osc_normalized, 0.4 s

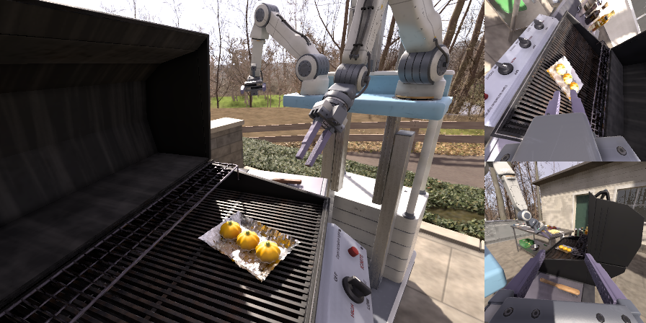R 443 -363 287, 77 63 -7, 63 -78 -7, 80. L 765 69 178, 73 -6 -68, 57 -49 66, 20. Camera 1244 324 379, -67 -64 -36, -68 73 -4

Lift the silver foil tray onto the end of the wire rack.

[0.000, 0.000, 0.000, 0.000, 0.000, 0.000, -1.00, 0.207, -0.151, -0.345, -0.306, -0.062, 0.325, 0.73]
